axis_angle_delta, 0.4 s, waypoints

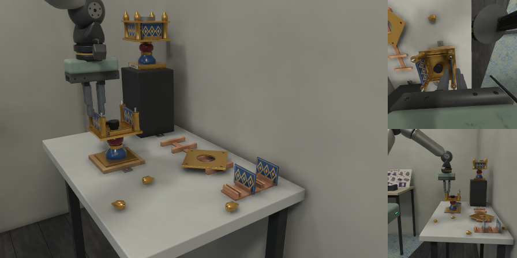R 481 174 141, 0 0 -100, -100 3 0, 16. Base. Camera 230 -583 357, 55 77 -32, 82 -57 1

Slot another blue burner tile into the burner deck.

position: 3.7 -5.3 3.6
base: 0.0 0.0 0.0
